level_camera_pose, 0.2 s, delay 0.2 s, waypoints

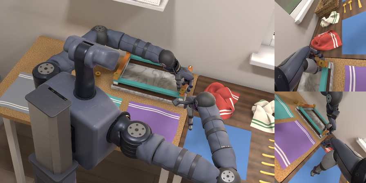R 310 1212 1144, 0 100 0, -4 0 100, 96, tips 15 -12 123, 21 106 124, 4 106 125, -13 107 122, -28 104 102. L 314 1272 1369, 0 100 0, -95 0 -32, 3, tips 3 -34 125, 27 -61 126, 7 -44 71, -10 -41 64, -21 -41 57. Base. Camera 2144, 5 69 72, 100 -8 0
R577803536500600500496500600096t500500500i500500500m500500500r500500500l500500500 L578818592500600500405500468003t500500500i500500500m500500500r500500500l500500500 B500500500

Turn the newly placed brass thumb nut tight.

L579818592500600500405500468000t496500500i503501500m500500499r500500499 B501500500
